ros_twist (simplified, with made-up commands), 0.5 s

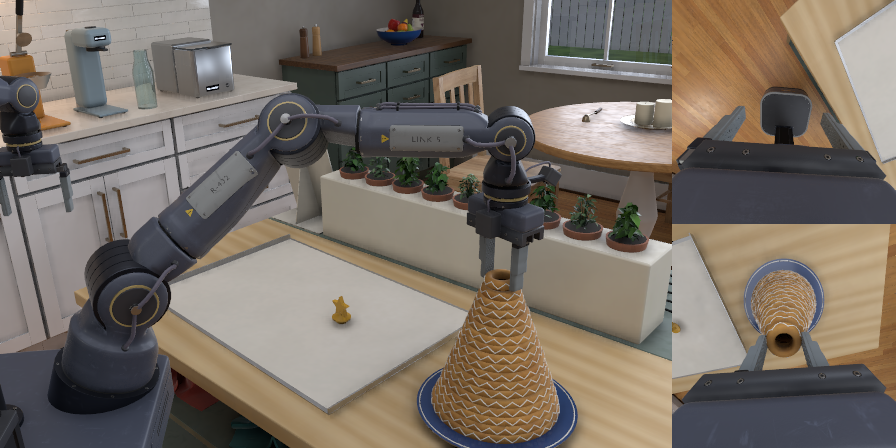R 54 -768 249, 0 0 -100, -87 -50 0, 49. L 443 49 275, 0 0 -100, 0 -100 0, 110. Base. Camera -877 -462 728, 93 -5 -37, -8 -100 -4

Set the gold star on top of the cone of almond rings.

right_twist: {linear: {x: 0.001, y: -0.001, z: -0.004}, angular: {x: 0.00, y: 0.00, z: 0.00}}
right_gripper: {position: 0.062}
left_twist: {linear: {x: 0.000, y: 0.000, z: 0.000}, angular: {x: 0.00, y: 0.00, z: 0.00}}
left_gripper: {position: 0.110}
cmd_vel: {linear: {x: 0.000, y: 0.000}, angular: {z: 0.000}}
